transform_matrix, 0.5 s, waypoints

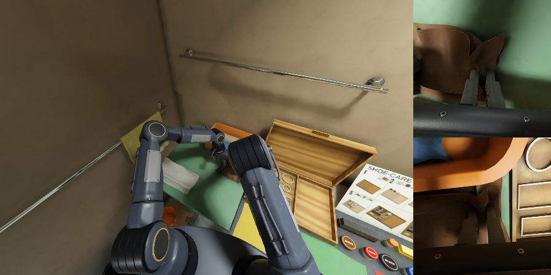R 511 -74 15, 0 -1 -100, -26 -96 1, 12. L 541 50 19, -7 -24 -97, 26 93 -25, 9. Base. Head 15 45. Camera 51 22 735, 68 18 -71, 26 -97 0
right matrix: 0.965 -0.263 0.002 0.511 -0.263 -0.965 -0.011 -0.074 0.005 0.010 -1.000 0.015; gripper: 0.012
left matrix: -0.965 0.255 -0.066 0.541 0.263 0.933 -0.244 0.050 -0.001 -0.253 -0.968 0.019; gripper: 0.009
base: 0.000 0.000 0.000
head: 0.260 0.787

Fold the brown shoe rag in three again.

right matrix: 0.965 -0.262 0.021 0.509 -0.263 -0.963 0.064 -0.072 0.003 -0.067 -0.998 0.023; gripper: 0.009
left matrix: -0.965 0.254 -0.066 0.540 0.263 0.937 -0.232 0.049 0.003 -0.241 -0.971 0.026; gripper: 0.008
head: 0.263 0.786
